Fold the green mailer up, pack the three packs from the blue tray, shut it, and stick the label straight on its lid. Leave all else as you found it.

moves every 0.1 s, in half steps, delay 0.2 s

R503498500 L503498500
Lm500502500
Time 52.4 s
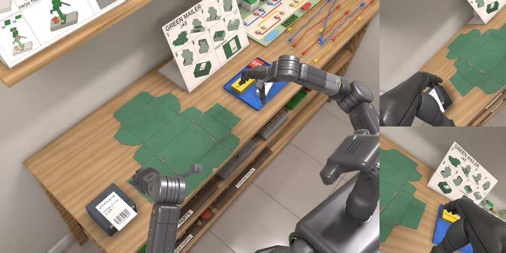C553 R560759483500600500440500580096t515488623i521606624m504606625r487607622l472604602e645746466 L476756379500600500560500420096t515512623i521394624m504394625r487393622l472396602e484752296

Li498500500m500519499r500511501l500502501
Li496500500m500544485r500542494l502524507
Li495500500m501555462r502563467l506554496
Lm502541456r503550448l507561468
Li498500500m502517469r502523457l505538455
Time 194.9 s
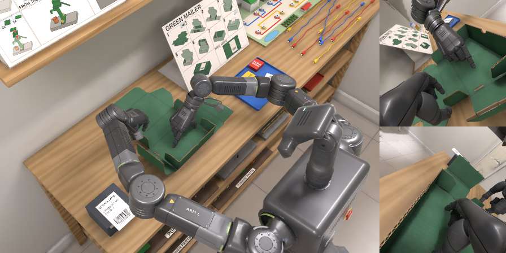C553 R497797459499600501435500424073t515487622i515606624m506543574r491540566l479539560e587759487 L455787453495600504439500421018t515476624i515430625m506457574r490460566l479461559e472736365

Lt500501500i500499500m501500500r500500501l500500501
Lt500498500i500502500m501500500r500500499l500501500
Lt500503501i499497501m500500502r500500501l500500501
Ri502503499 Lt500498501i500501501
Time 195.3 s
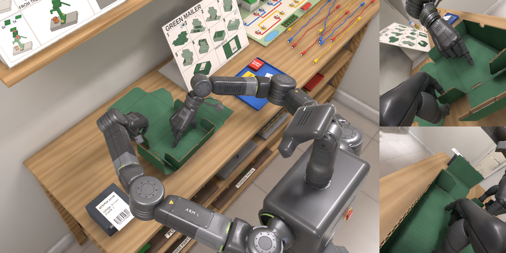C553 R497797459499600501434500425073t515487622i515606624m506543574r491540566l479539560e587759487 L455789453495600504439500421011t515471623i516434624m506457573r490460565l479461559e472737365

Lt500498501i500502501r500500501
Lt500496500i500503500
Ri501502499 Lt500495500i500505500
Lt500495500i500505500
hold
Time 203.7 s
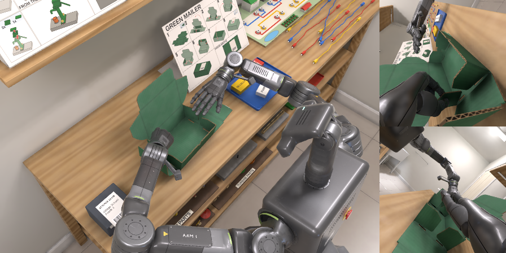C553 R519784479463582456462443427030t559602575i527643597m504651604r483643601l460620589e612772491 L472786439459585534443505418000t518458624i521446626m506455562r490457556l478458551e468722330

R498550501500496500500t497501501m500501499r500501498l500503496 L514516486
R498564501500494500500t499500500 L513516487
R498562501500494500500l500500499e485516491
R500552500l500500499
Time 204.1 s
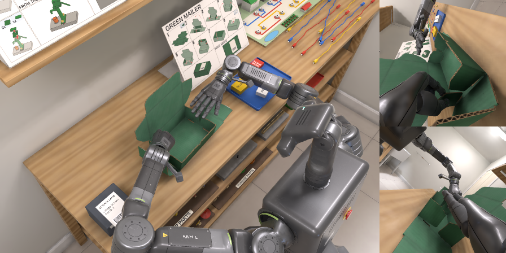C553 R519794480464582455464443426030t555604575i527643597m504654602r483645597l461621588e611775489 L474788437459584534443505418000t517459624i520447625m506455562r490457556l478458551e468723329

R500538500l500500499 L503504497t502484493i500519491
R502524499l499503496
R502516499
R498516501
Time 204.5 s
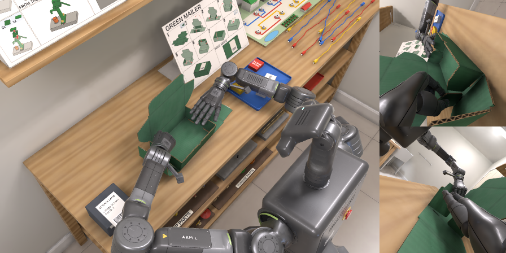C553 R518800480464581454465443426030t556604574i526644596m504654602r483645597l461620589e609778488 L474788437459585534443505418000t516459624i518447625m506455562r490457556l478458551e467723329

R493516501l499502496
R490516500i502497503l499502497
R490516500l499501497
R493518498i502496504l498500498
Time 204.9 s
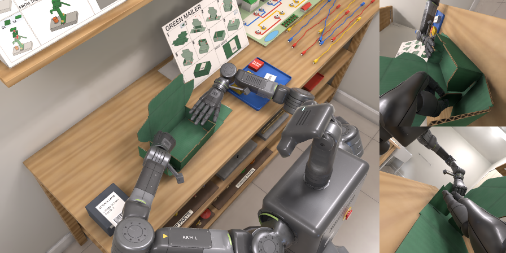C553 R517802480463581454466442426031t556604574i525645595m504654602r483645597l461624585e607778487 L474788437459585534443505418000t516459624i517447625m506455562r490457556l478458551e467723329

R495520497i503497503l498497502 Lt504484494i502518492
R498522494i503497504l498497502
R498524494i503498503l498497502
Ri503498503l497498499 Li498519491
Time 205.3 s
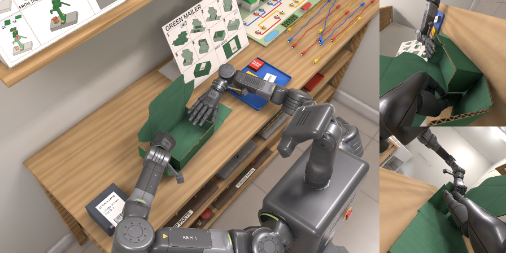C553 R516803479462580454467442426031t556604574i526645594m504654602r483645597l462625583e606779487 L474788437459585534443505418000t518459624i523447625m506455562r490457556l478458551e467723329

Ri503496505l497497501
Ri504495506l496499498
Ri505493509l497500497 Lt505483493i502517492
Ri505492510l498499499
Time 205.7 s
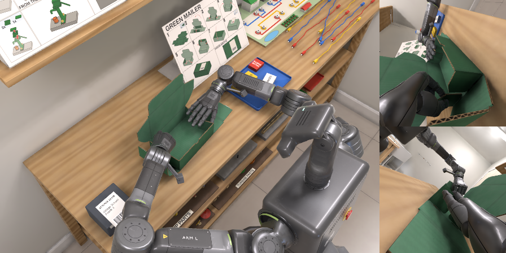C553 R515804479463580453466442426032t556604574i525647591m504654602r483645597l459625581e605779486 L474788437459585534443505418000t515459624i517447625m506455562r490457556l478458551e467723329

Ri506491511l500499501
R505514496505500496500i506492510l501499502
R507518497502498493500i505491511l502499503
R509518495502498493500i505490512l502499503
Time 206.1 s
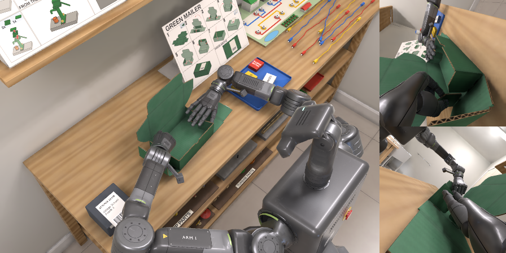C553 R515804479464580453465441427032t556604574i526648591m504654602r483645597l458624581e605779486 L474788437459585534443505418000t515459624i516447625m506455562r490457556l478458551e467723329

Ri505488513l502499504
Ri505487514
hold
Ri505489511
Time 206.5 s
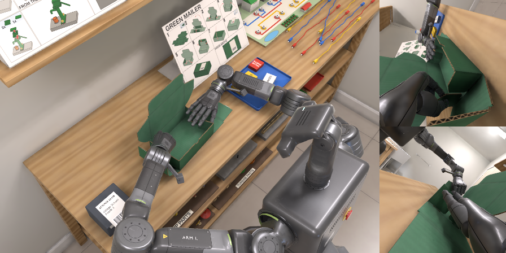C553 R516803479466580451464441428030t556604574i527645595m504654602r483645597l460626581e605779486 L474788437459585534443505418000t515459624i517447625m506455562r490457556l478458551e467723329

R506522498505498496500i505489511l500497504
R507520497504498492500i505489511l500497505
R509520495502498490500i505489511l500496505
R508520494l500494507
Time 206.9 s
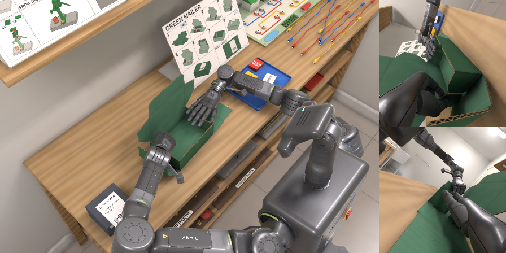C553 R516803479466580451463441428030t556604574i527643597m504654602r483645597l460627580e605779486 L474788437459585534443505418000t515459624i517447625m506455562r490457556l478458551e467723329

Rl500492510
Rl500494508
Ri504492509l500493508
Ri504493508l500492509
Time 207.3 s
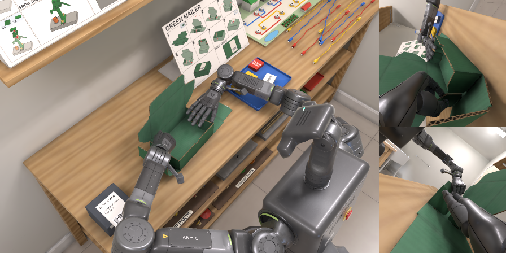C553 R516803479467580450463441429029t556604574i527641599m504654602r483645597l460626582e605778486 L475788437459585534443505418000t516459624i517447625m506455562r490457556l478458551e467723329

Ri504492508l500492509 Lt504488496i502512495
Ri504488512l499493507 Lt501497499i500504499
Ri505491508 Lt500501500i500499500
Ri505492507 Lt500501500i500499500
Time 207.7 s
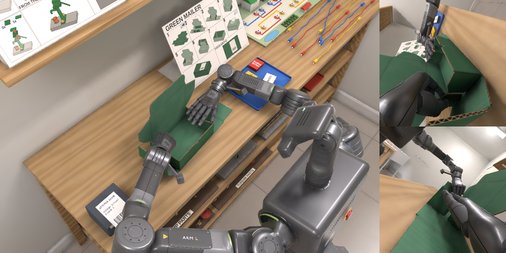C553 R516802479467580450463440429029t556604574i526642599m504654602r483645597l461622586e605778487 L475788437459585534443505418000t515460624i516446625m506455562r490457556l478458551e467723329

Lt500502500i500498500
Ri505492507l499496504 Li500498500
Ri505492506 Lt500507500i499493500m500500502r500501502l500501501
Rl499497504 Lt500512500i499488500m500500504r500502504l501502503
Rl499496504 Lt500512500i499489500m500502508r500504505l501502506
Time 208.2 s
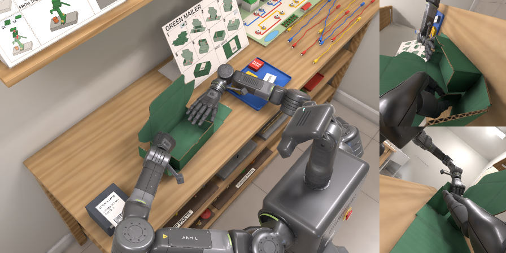C553 R516802479467580450463440429030t556604574i526643598m504654602r483645597l460621586e605778487 L474789437459585534443505418000t515462624i517444625m506455562r490457556l478458551e467723329

Ri505495504 Li499493500m500501504r500501506l500500504
R506524498504500492500l499494507 Lm500502505r500500504l500501502
Ri504497503l499493507 Lm500501504r500499503l500500502
Rl499494506 Lr500500502
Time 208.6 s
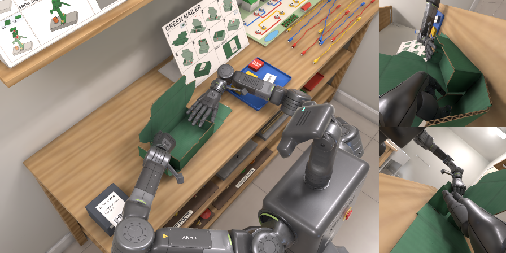C553 R516802479466580451464441428028t556604574i528639600m504654602r483645597l460625583e605778487 L474788437459585534443505418016t515474624i515432625m506456569r490460562l478460556e467723329

Ri503498503l499493507 Lm500500502r500500502
Rl499494506 Lm500499502l500500501
Ri502497503l499493507
Ri502497503l499493506
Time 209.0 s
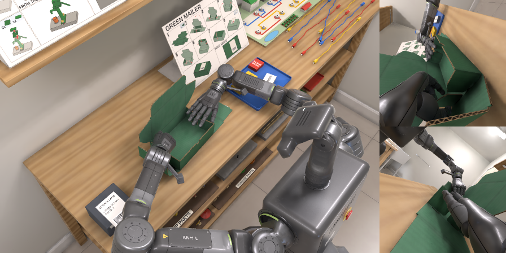C553 R516802479466580451464441428029t556604574i529642598m504654602r483645597l460624584e605778487 L474788437459585534443505418016t515475624i515431625m506457573r490459565l478460558e467723329

Ri501496504l499492507 Ll501500501
Ri501496504l499493506 L508480494
Ri501496504l500493506 L519448485t500501500i500499500l501501501
Rl499495504 L523416481499502493500t500507500i500494500
Ri501497503l499494505 L522402482499504483500t500512500i500488500
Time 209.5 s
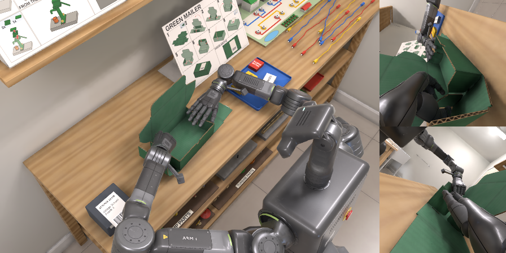C553 R516802479465580451464441428028t556604574i527641599m504654602r483645597l460624584e605778487 L476784436459585534443505418017t515475624i515431625m506457574r490459566l479461559e468722327

Rl499496503 L512396483501506473500t500516500i500484500
Ri501498503l500496503 L500398482502508470500t500516500i500484500e504504463
Rl500497502 L487416462502510470500e503516453
Ri502498502l500497502 L473442435502510470500
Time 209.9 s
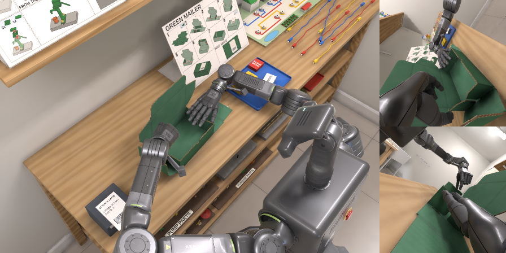C553 R516802479466580451464441428029t556604574i526641599m504654602r483645597l459625583e605778487 L479765432473589536441514420041t515491624i515414626m506456574r490459566l479461560e469720320

Ri503499501l499497502 L464472411502508468500
Rl499497501 L461490401503508469500
Ri503499502l499497502 L461504401502508470500
Rl499498501 L462518405502508470500
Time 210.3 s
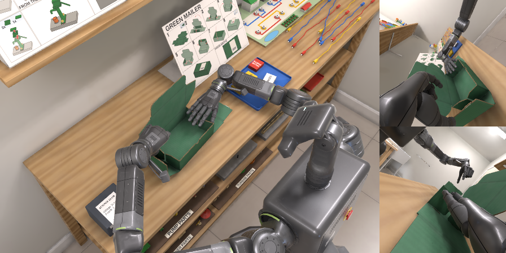C553 R516803479467581451463441428031t556604574i526645595m504654602r483645597l460626581e605778486 L472757414496592539441530425050t515497624i515409626m506456574r490459566l479461560e471728306

Rl499495504 L470544421500508469500e516532453
Ri504495506l500496504 L480572447500510469500
Ri504495507l500496505 L487596472500510469500
Ri504494507l500497505 L492606491502508470500
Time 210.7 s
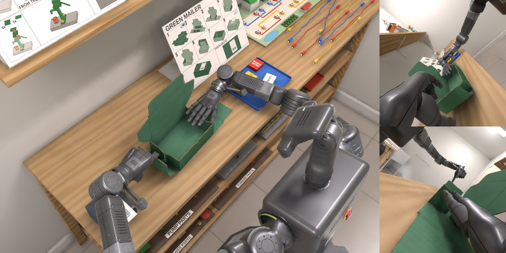C553 R516803479468581451462441428032t556604574i526647593m504654602r483645597l459624581e605778486 L468767400518590540444542429050t515497624i515409626m506456574r490459566l479461560e474735296

Ri504493508 L497582500501506479500
Rl501495507 L501542502
Ri504492509
Ri503492509l501494507
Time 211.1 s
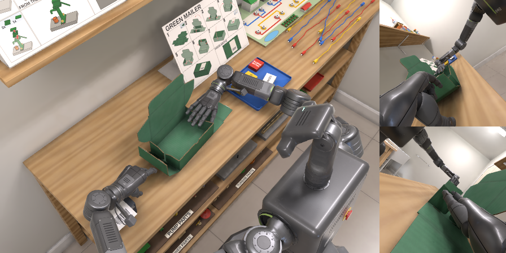C553 R516803479467581451462441428031t556604574i527645595m504654602r483645597l459625581e605778486 L467781400530587540447550431050t515497624i515409626m506456574r490459566l479461560e472742299

Rl500494507
Rl500495507
Ri504492508l500495507
L504498502
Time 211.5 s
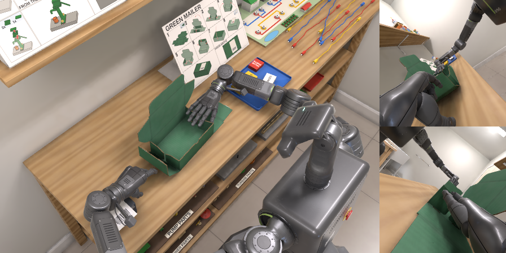C553 R516803479467581451463441429030t556604574i526644597m504654602r483645597l460625582e605778486 L467781400530587539447549431050t515497624i515409626m506456574r490459566l479461560e472742299

hold
Rl500493508
Ri504494506
Rl500493508
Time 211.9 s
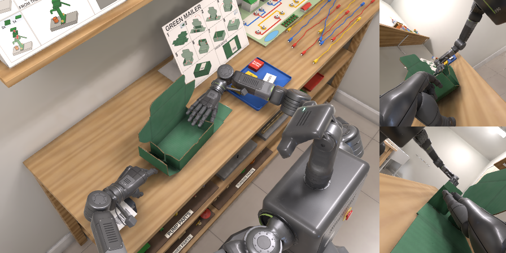C553 R516803479467580451463441428029t556604574i526642598m504654602r483645597l460624583e605778486 L467781400530587539447549431050t515497624i515409626m506456574r490459566l479461560e472742299

Ri504495506l500493508
Rl500492508
Ri504495505l499492508 Lt500502500i501497500m500500505r500501502
Lt500507500i502492500m499495523r500502515l501502506
